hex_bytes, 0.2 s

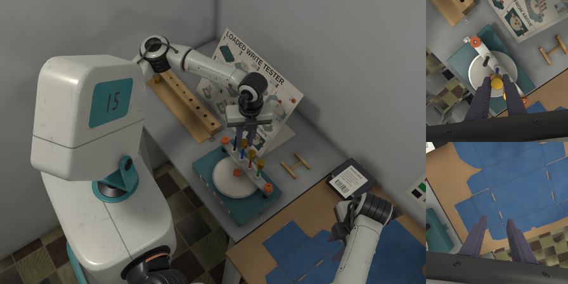R 347 956 305, 0 100 1, 11 1 -99, 40. L 121 963 647, 0 100 0, 99 0 11, 24. Base. Camera 1997, 2 83 56, 100 -2 0

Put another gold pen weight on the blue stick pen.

800800800800800800B097FB802873800800800D9F800800800
